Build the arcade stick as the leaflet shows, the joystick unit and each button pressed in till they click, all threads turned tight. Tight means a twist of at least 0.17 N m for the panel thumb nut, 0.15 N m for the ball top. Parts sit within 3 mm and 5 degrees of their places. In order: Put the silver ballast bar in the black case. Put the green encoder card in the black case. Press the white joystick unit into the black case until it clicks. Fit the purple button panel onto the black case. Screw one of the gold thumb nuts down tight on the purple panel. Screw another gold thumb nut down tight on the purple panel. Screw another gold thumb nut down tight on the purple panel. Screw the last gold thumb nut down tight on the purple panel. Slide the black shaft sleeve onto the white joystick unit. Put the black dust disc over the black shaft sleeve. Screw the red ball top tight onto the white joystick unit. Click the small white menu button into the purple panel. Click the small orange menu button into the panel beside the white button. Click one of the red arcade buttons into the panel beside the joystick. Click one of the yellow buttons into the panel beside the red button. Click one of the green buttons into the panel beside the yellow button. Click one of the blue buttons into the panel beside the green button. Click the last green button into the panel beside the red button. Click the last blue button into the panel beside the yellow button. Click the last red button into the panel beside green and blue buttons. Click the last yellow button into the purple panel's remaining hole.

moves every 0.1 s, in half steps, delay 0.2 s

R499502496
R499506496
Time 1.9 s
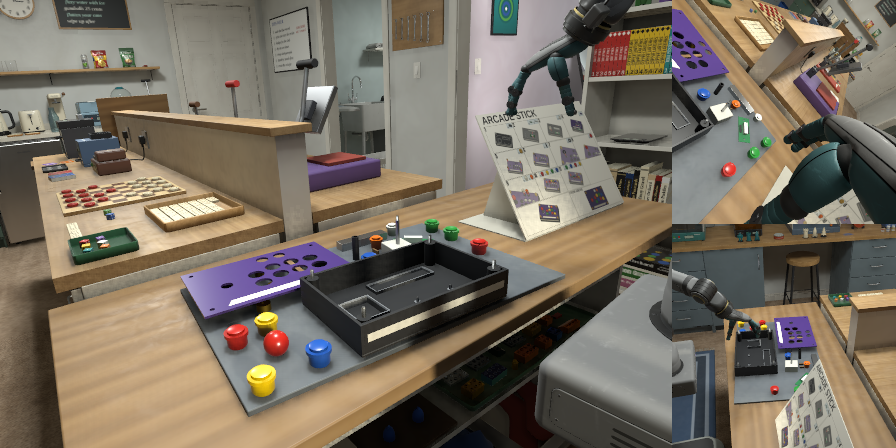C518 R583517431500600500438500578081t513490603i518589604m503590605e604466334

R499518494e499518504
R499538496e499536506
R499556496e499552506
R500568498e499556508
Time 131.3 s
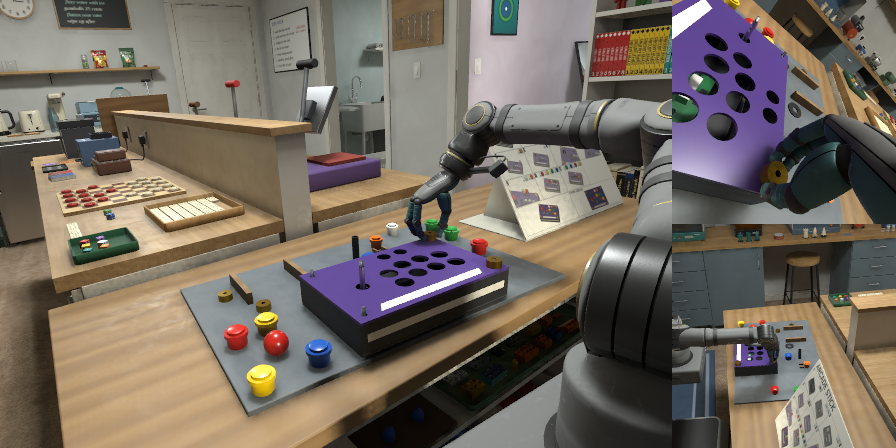C518 R541570439502600500400502510019t512524604i521554605m506555605e607519367

R504504497501624504500t502510497
R504504497500610502500
R506502497502602502500
R506500497502596500500
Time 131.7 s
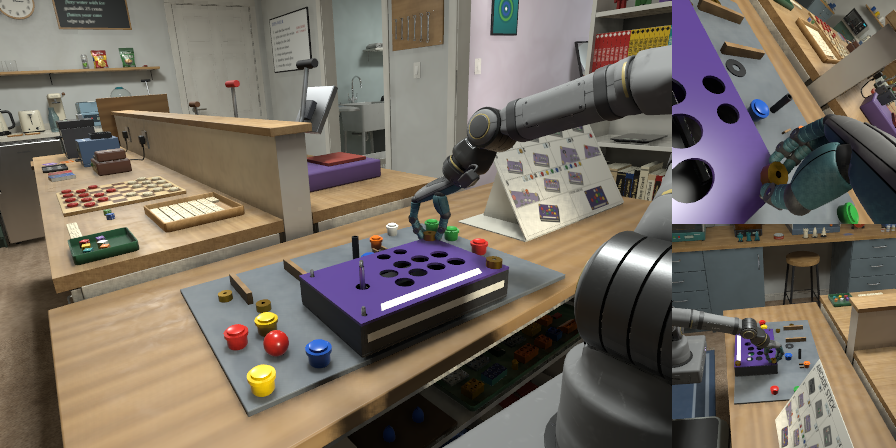C518 R540571439501600499432501573018t512523604i521553605m505554604e597499355

R506498497502594500500
R506498497502594502500
R506496497502594502500
R506496499504596499500e439498511
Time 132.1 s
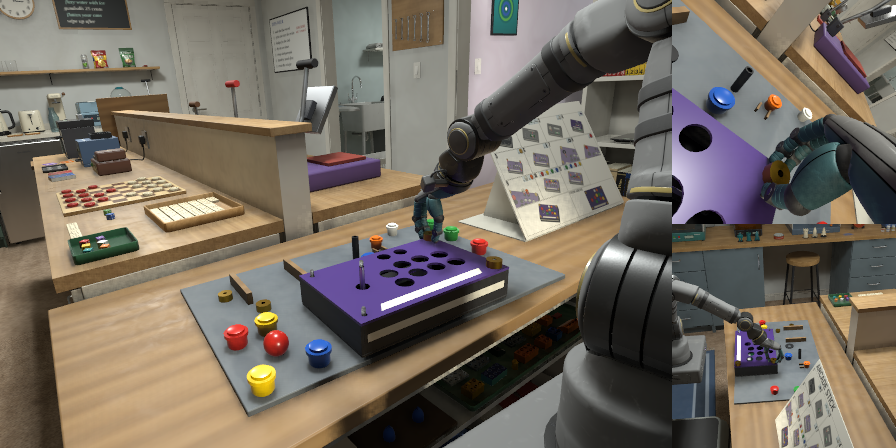C518 R540571438501600499478502597017t512524604i521553605m505554604e574487348

R504496499504600499500
R504498499504608497500
R504498499502622498500
R504498499502632498500
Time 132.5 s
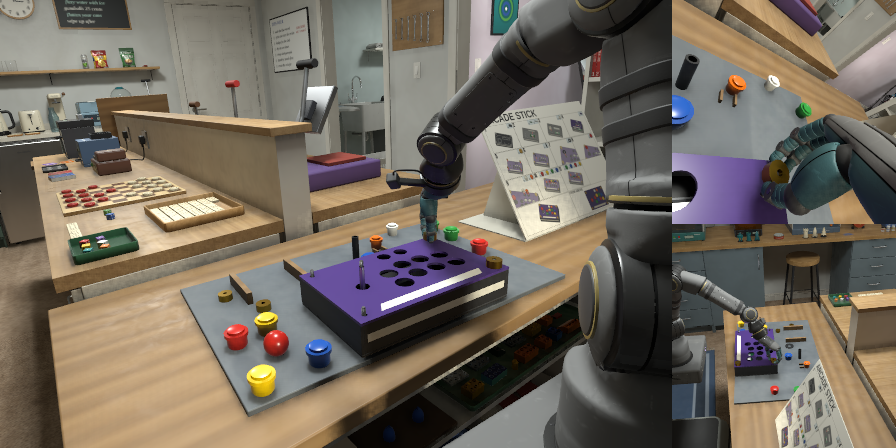C518 R540571438499600499529501596018t513524604i521554605m505555604e566487350

R504498499502640498500
R504500497502644498500e451576605
R504500497500646498500
R504500497500636498500
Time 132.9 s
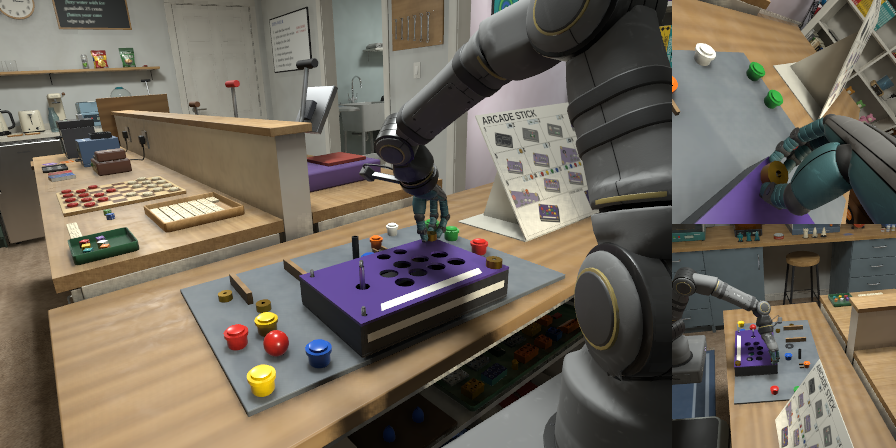C518 R541571439499600500584501554018t513523604i521553605m505554604e561494362

R504500497498616498500
R503500495498586500500t502505499i499498500m500498500
R503500495498552500500t501500500i500501500m500499500
R503500495500526500500t500499500m500501500
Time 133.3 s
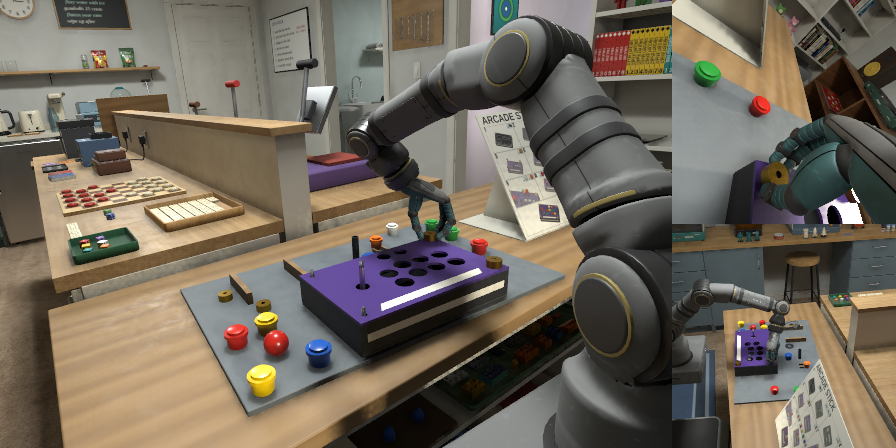C518 R541571439500600500599500486018t512523604i521553605m505554605e555505374

R504500497500510500500t500498500i500501500m500502500
Rt500498500i500502500m500503500
Rt500497500i500503500m500503500
R504502497i500503500m500503500
